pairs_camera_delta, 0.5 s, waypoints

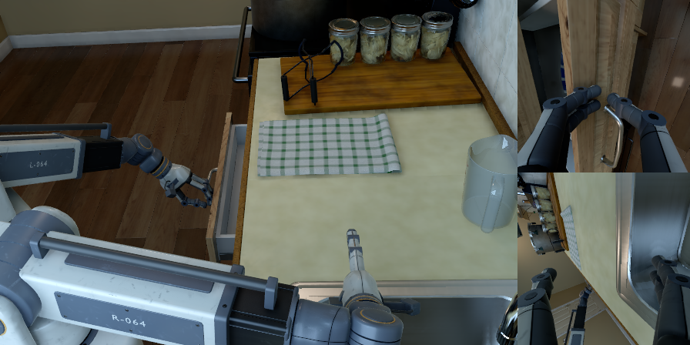R 157 180 909, 7 -11 99, 3 99 11, 126, tips 0 -76 145, 12 73 147, -12 74 146. L -150 81 1538, 70 58 42, -72 53 45, 8, tips 0 13 146, 12 -11 147, -12 -12 147. Camera 1693, -7 -79 -61

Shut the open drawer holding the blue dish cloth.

R: position x=+0 y=+0 z=+0 rotation rx=+0.0 ry=+0.0 rz=+0.0 thumb thumb_x=+0 thumb_y=+1 thumb_z=+1 index index_x=+0 index_y=+0 index_z=+1 middle middle_x=+0 middle_y=+0 middle_z=+0 | L: position x=+77 y=-3 z=-6 rotation rx=+0.0 ry=+2.9 rz=-3.7 grip=+6 thumb thumb_x=+0 thumb_y=+1 thumb_z=+0 index index_x=+0 index_y=-5 index_z=+1 middle middle_x=+0 middle_y=-6 middle_z=+1
